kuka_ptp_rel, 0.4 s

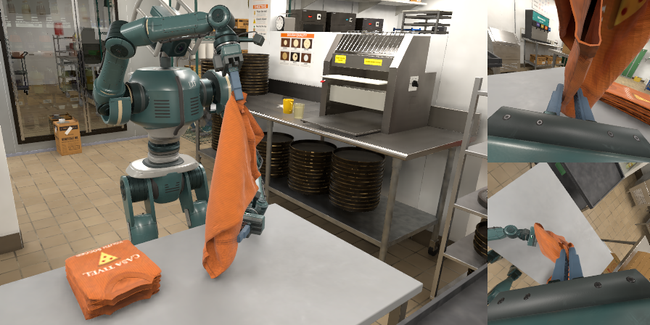R joints 133 4 -117 57 -61 81 160, 588 -36 513, 43 0 -90, 83 -41 39, 4. L joints 30 8 -41 60 134 -25 -111, 598 -48 108, 59 -81 -1, -81 -59 1, 22. Torso joints 462. Base. Camera 1443 -591 675, -79 53 -32, 55 83 2

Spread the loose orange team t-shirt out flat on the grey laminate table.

R: GRIP(0.7)
L: GRIP(0.0)
